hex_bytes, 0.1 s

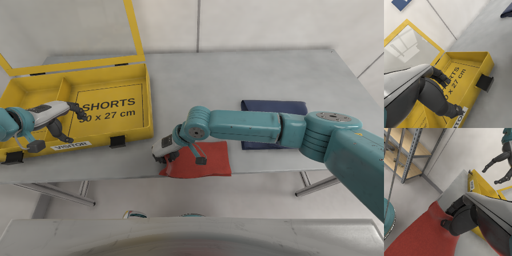R -83 565 223, 2 100 0, -100 2 -6, 2, tips 17 41 122, 20 58 125, 4 58 124. L -352 441 276, 1 100 8, -19 8 -98, 63, tips 15 -8 125, 21 -85 126, 4 -86 125. Base. Head 0 58. Camera 603, 0 85 53, 100 0 0

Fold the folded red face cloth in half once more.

7FA7C47917A18057F7FFF800800800800800800800800800800800800800800800576800800800800800800800800800800800800800800
